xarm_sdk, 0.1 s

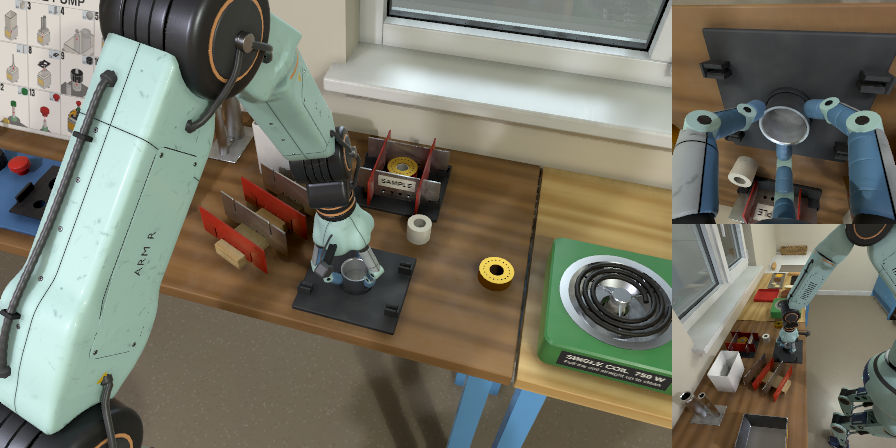R 456 60 857, 12 -15 -98, 10 99 -14, 44, tips 0 -29 147, 26 16 146, -27 16 146. Base. Camera -11 -336 1624, 50 47 -73, 67 -74 -2
arm.set_servo_cartesian([455.8, 59.9, 857.5, -172.2, 7.7, 175.5])
arm.set_gripper_position(265)
arm.move_thumb(0.0, -29.0, 146.5)
arm.move_index(26.3, 15.5, 146.3)
arm.move_middle(-26.6, 15.7, 146.3)
base.move(0.0, 0.0, 0.0)

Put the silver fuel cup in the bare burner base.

arm.set_servo_cartesian([455.9, 60.0, 855.9, -172.2, 7.8, 175.5])
arm.set_gripper_position(254)
arm.move_thumb(0.0, -29.6, 146.6)
arm.move_index(27.3, 16.0, 146.8)
arm.move_middle(-27.2, 16.2, 146.3)
base.move(-0.2, 0.1, 0.0)
